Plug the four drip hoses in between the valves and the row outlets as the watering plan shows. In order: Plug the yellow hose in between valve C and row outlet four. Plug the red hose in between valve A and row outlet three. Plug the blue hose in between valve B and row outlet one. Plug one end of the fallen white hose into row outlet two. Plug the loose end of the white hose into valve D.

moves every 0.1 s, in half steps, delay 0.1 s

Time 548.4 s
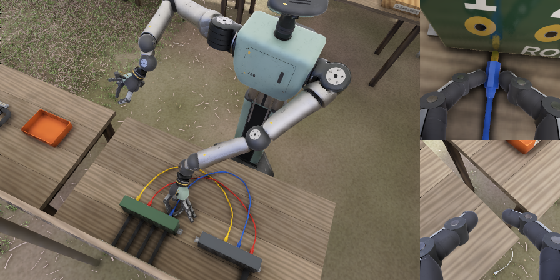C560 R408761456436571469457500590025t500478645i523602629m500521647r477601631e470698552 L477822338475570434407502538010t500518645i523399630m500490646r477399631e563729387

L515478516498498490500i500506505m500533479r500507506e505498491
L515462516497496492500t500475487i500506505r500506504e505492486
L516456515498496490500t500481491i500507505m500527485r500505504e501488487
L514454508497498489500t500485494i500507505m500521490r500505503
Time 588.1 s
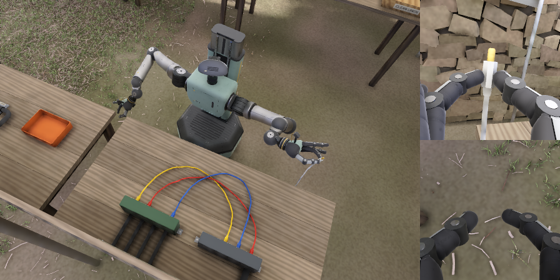C560 R355935555436571470457500590025t500478645i523602629m500521647r477601631e416872651 L638770386576476440437493423007t500512645i523417644m500487646r477423645e635831471

hold
hold
hold
hold
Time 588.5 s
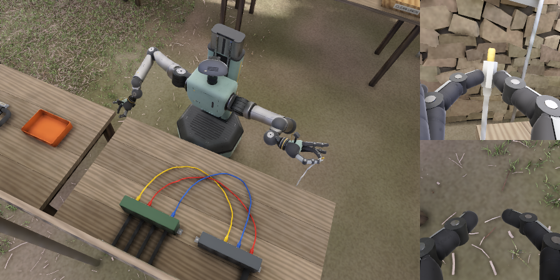C560 R355935555436571470457500590025t500478645i523602629m500521647r477601631e416872651 L638770386576476440437493423007t500512645i523417644m500487646r477423645e635831471

hold
hold
hold
hold
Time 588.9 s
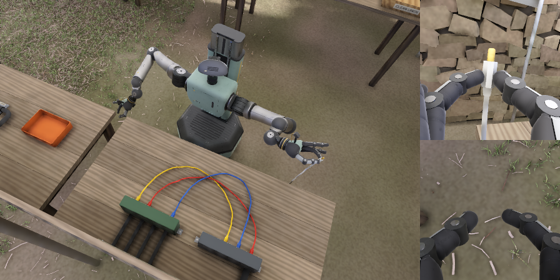C560 R355935555436571470457500590025t500478645i523602629m500521647r477601631e416872651 L638770386576476440437493423007t500512645i523417644m500487646r477423645e635831471

hold
hold
hold
hold
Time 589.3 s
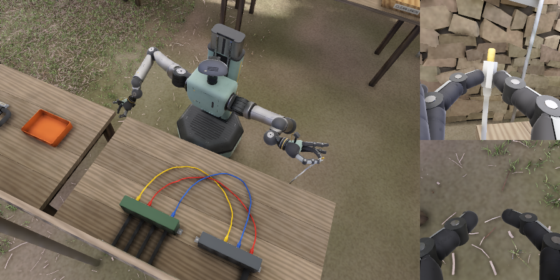C560 R355935555436571470457500590025t500478645i523602629m500521647r477601631e416872651 L638770386576476440437493423007t500512645i523417644m500487646r477423645e635831471

hold
hold
hold
hold
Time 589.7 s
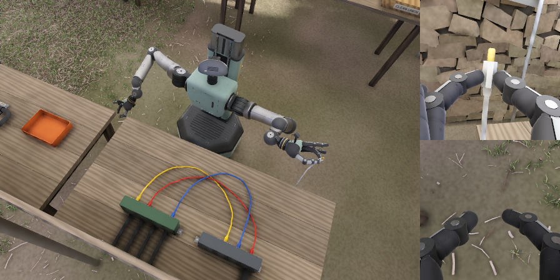C560 R355935555436571470457500590025t500478645i523602629m500521647r477601631e416872651 L638770386576476440437493423007t500512645i523417644m500487646r477423645e635831471

hold
hold
hold
hold
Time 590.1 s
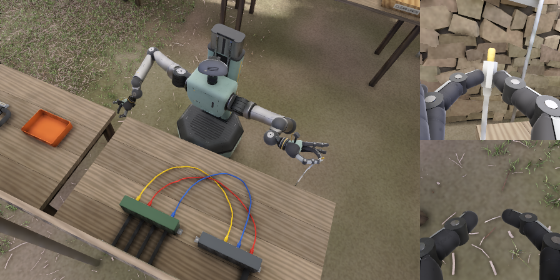C560 R355935555436571470457500590025t500478645i523602629m500521647r477601631e416872651 L638770386576476440437493423007t500512645i523417644m500487646r477423645e635831471

hold
hold
hold
hold
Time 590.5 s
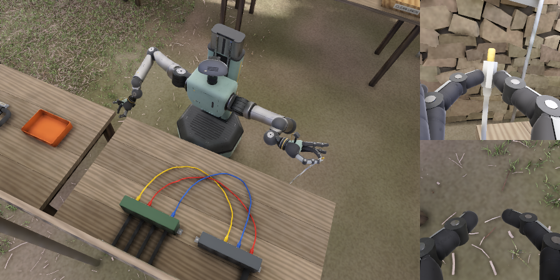C560 R355935555436571470457500590025t500478645i523602629m500521647r477601631e416872651 L638770386576476440437493423007t500512645i523417644m500487646r477423645e635831471

hold
hold
hold
hold
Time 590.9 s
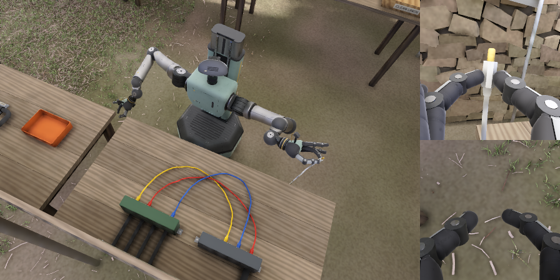C560 R355935555436571470457500590025t500478645i523602629m500521647r477601631e416872651 L638770386576476440437493423007t500512645i523417644m500487646r477423645e635831471

hold
hold
hold
hold
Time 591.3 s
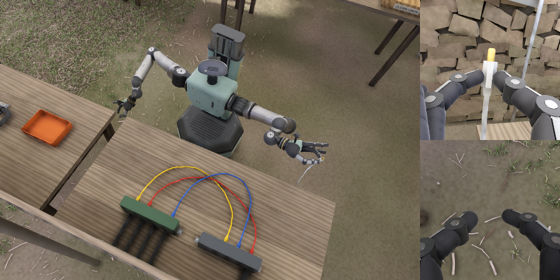C560 R355935555436571470457500590025t500478645i523602629m500521647r477601631e416872651 L638770386576476440437493423007t500512645i523417644m500487646r477423645e635831471

hold
hold
hold
hold
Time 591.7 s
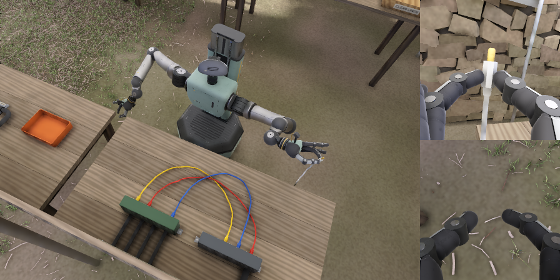C560 R355935555436571470457500590025t500478645i523602629m500521647r477601631e416872651 L638770386576476440437493423007t500512645i523417644m500487646r477423645e635831471

hold
hold
hold
hold
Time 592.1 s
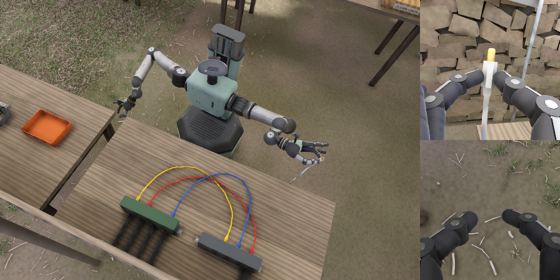C560 R355935555436571470457500590025t500478645i523602629m500521647r477601631e416872651 L638770386576476440437493423007t500512645i523417644m500487646r477423645e635831471

L500496503
R500494500 L500492503
R500488500e500488500 L500488503e496486496
R501480501e500478500 L501480501e496478496
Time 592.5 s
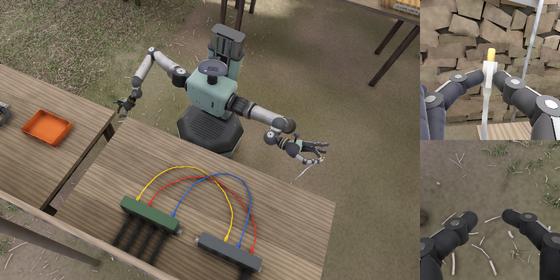C560 R354934555436571470457500590025t500478645i523602629m500521647r477601631e416872651 L637770386576476440437493423007t500512645i523417644m500487646r477423645e635831471

R500474503e500472500 L501474501e497474497
R501470501e500470500 L501470501e499470499
R500462500e499464499 L501462501e500464497
R500458500e499460499 L501456501e499460499
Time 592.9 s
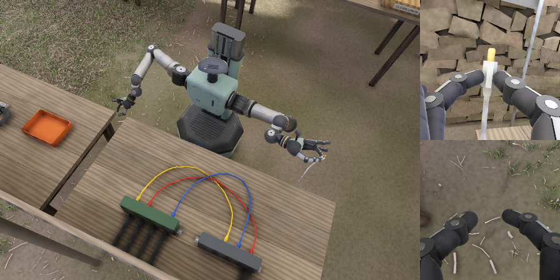C560 R355929555436571470457500590025t500478645i523602629m500521647r477601631e417866651 L637765386577476440437493423007t500512645i523417644m500487646r477423645e634825471

R500452500e499460499 L503452503e496456499
R500452500e499460499 L500450503500500500500e496454499
R500454500e499458499 L500454503e499458499
R501458501e500458500 L501456501e499458499
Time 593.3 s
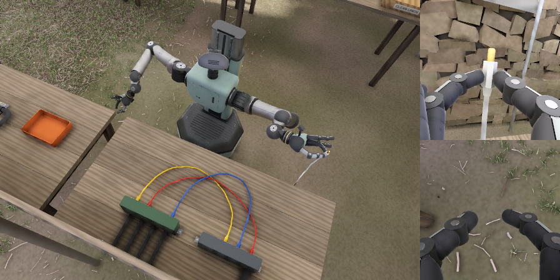C560 R355919555436571470457500590025t500478645i523602629m500521647r477601631e416858651 L637755386577476440437493422007t500512645i523417644m500487646r477423645e634815471

R501460501e500460500 L501460501e499460499
R499460501e500460500 L500458503e499460499
R499458501e499460499 L500458503e499460499
R501460501e499460499 L500460503e500462500
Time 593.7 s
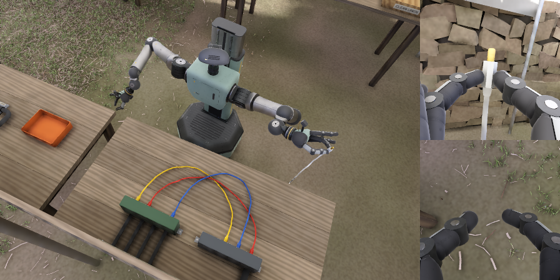C560 R354910555436571470457500590025t500478645i523602629m500521647r477601631e416848651 L637745386577476440437493422007t500512645i523417644m500487646r477423645e634806471

R501464501e500462500 L501462501e500464500
R500464500e500464500 L503462503e500464500
R500462500e499464499 L502462504e499464499
R501460501e499462499 L500462503m500538476e499462499
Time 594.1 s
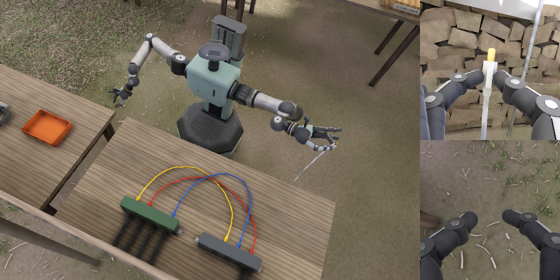C560 R354902555436571470457500590025t500478645i523602629m500521647r477601631e416840651 L638737386577476440437493422007t500512645i523417644m500487646r477423645e634798471

R501466501e500464500 L501466501e500466497
R500462500e500462500 L501460501e499462499
R499458501e500462500 L500458503e499460499
R501458501e500460500 L500458503e499460499
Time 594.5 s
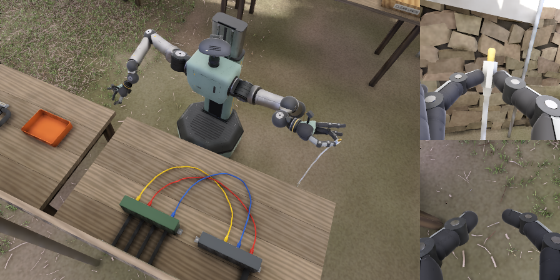C560 R355894555436571470457500590025t500478645i523602629m500521647r477601631e416832651 L638729386577476440437493422007t500512645i523417644m500487646r477423645e634790471

R501460501e500460500 L501460501e500460500
R500460500e499460499 L501460501e500460500
R499460501e499460499 L500458503e499460499
R500460503e500460500 L500458503e499462499
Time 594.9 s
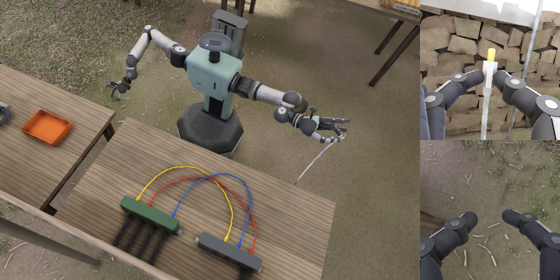C560 R355885555436571470457500590025t500478645i523602629m500521647r477601631e416823651 L637720386577476440437493422007t500512645i523417644m500487646r477423645e634781471

R501460501e500462500 L500460503e499462499
R501460501e499462499 L503460503e500462500
R500464500e499464499 L503464503e500464500
R500464500e499464499 L500464503e500464497
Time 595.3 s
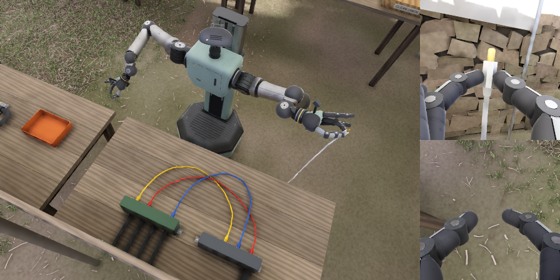C560 R355876555436571470457500590025t500478645i523602629m500521647r477601631e416815651 L637712386577476440437493422007t500512645i523417644m500487646r477423645e634772471

R500458500e500460500 L500458503e499460499
R500460503e500458500 L500458503e499460499
R500462503e500462500 L500460503e499462499
R501460501e500462500 L501460501e499460499
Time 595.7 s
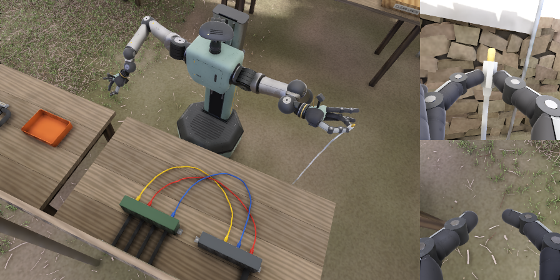C560 R354868555436571470457500590025t500478645i523602629m500521647r477601631e416806651 L637703386577476440437493422007t500512645i523417644m500487646r477423645e634764471

R501458501e499460499 L501456501e500458500
R501460501e499460499 L502458504e500462500
R500462500e499462499 L502462504e499464499
R500462500e499462499 L501462501e499462499
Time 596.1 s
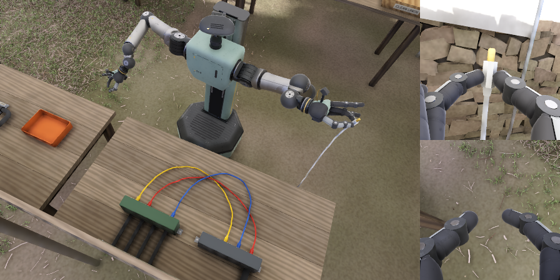C560 R355859555436571470457500590025t500478645i523602629m500521647r477601631e416798651 L637695386577476440437493422007t500512645i523417644m500487646r477423645e634755471

R500462503e500462500 L501460501e499462499
R500462503e500464500 L500462503e499464499
R501464501e500466500 L502464504e500466497
R501462501e499462499 L500462503e500462497
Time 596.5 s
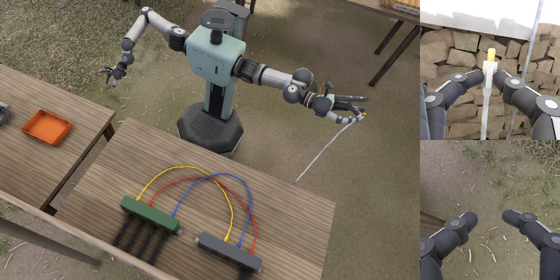C560 R354851555436571470457500590025t500478645i523602629m500521647r477601631e416789651 L637687386577476440437493422007t500512645i523417644m500487646r477423645e634747471

R500460500e499460499 L500460503e499460499
R500458500e499460499 L500458503e499460499
R500460503e500460500 L503458503e500460500
R500464503e500460500 L503462503e501464499
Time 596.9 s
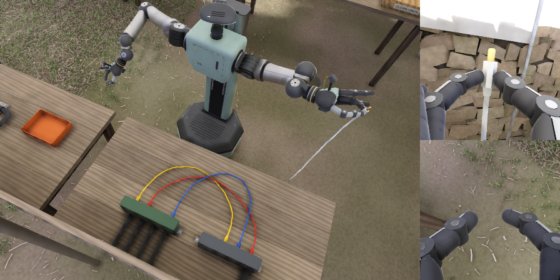C560 R354843555436571470457500590025t500478645i523602629m500521647r477601631e416781651 L637678386577476440437493422007t500512645i523417644m500487646r477423645e634739471

R501470501e500462500 L502470504e503470497
R501476501e500470500 L500476503e501476496
R500484503e500482500 L501484501e500484497
R500490503e500492500 L501490501
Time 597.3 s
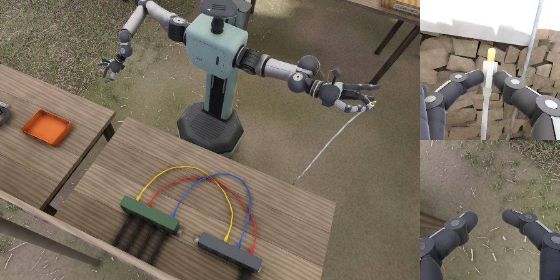C560 R355836555436571470457500590025t500478645i523602629m500521647r477601631e416773651 L637671386577476440437493422007t500512645i523417644m500487646r477423645e634732471

hold
hold
hold
hold
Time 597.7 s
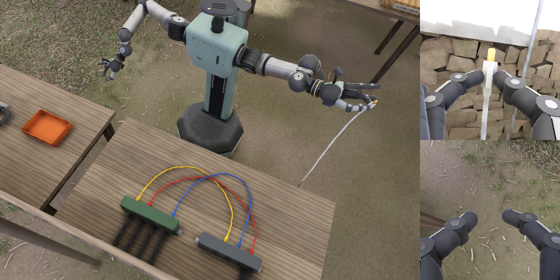C560 R355835555436571470457500590025t500478645i523602629m500521647r477601631e417772651 L638671386577476440437493422007t500512645i523417644m500487646r477423645e634731471

hold
R500496500 L500494503
R500490500e499490499 L500488503e497490497
R500480503e500480500 L502480504e500482497
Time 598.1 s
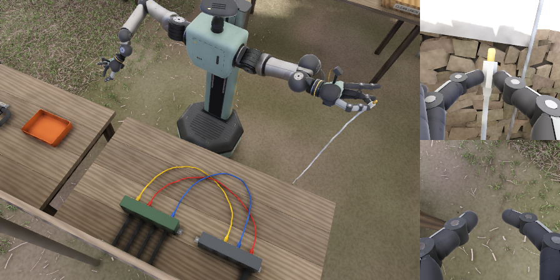C560 R354835555436571470457500590025t500478645i523602629m500521647r477601631e416772651 L637670386577476440437493422007t500512645i523417644m500487646r477423645e634731471

R500472503e500472500 L502472504e501476499
R501468501e499466499 L503466503e499468499
R501460501e499462499 L501460501e499460499
R501452501e499458499 L500452503e497454500
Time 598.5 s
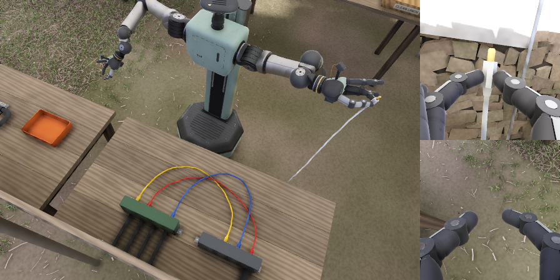C560 R354829555436571470457500590025t500478645i523602629m500521647r477601631e417766651 L638665386577476440437493422007t500512645i523417644m500487646r477423645e634725471

R500446503e499456499 L500446503e496450502
R500452503e499458499 L502450504e497454500
R500456500e499458499 L502454504e499456499
R501458501e499458499 L501458501e499458499
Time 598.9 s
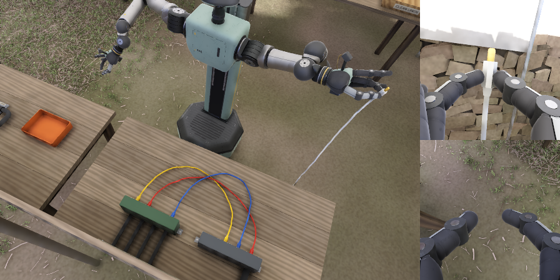C560 R354819555436571470457500590025t500478645i523602629m500521647r477601631e416757651 L637654386577476440437493422007t500512645i523417644m500487646r477423645e634715471

R501458501e499458499 L501458501e499458499
R501458501e499460499 L502458504e499460499
R501460501e499460499 L502458504e499460499
R500462503e499462499 L500460503e499462499
